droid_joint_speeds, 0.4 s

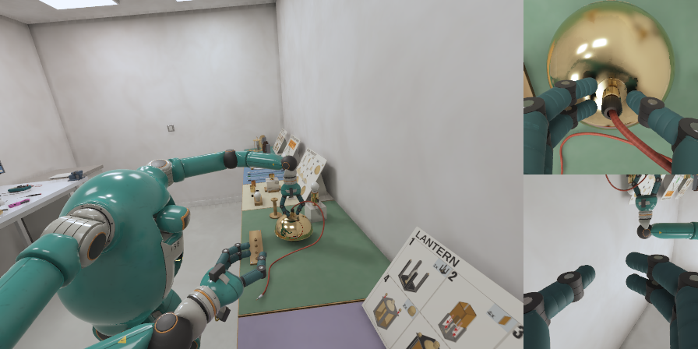R joints -9 80 11 121 -8 28 -4, 421 -264 298, 57 82 -1, -82 57 1, 28, tips 0 -23 146, 12 22 147, -12 22 147. L joints 90 50 -73 65 -89 87 27, 592 241 135, 1 0 -100, 99 -11 1, 26, tips 0 23 145, 12 -20 147, -12 -20 146. Torso joints 474. Base. Camera 453 -738 643, 1 95 -30, 99 -5 -10

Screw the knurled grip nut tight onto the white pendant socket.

[-0.01, 0.00, 0.03, 0.01, 0.00, 0.00, 0.00, 0.78, 0.000, 0.000, 0.000, 0.000, 0.000, 0.000, 0.000, 0.000, 0.000, 0.06, 0.01, -0.09, 0.00, 0.06, -0.03, 2.05, 0.81, 0.000, -0.007, 0.000, 0.000, 0.000, 0.000, 0.000, 0.000, 0.000, -0.003, 0.000, 0.000, 0.000]
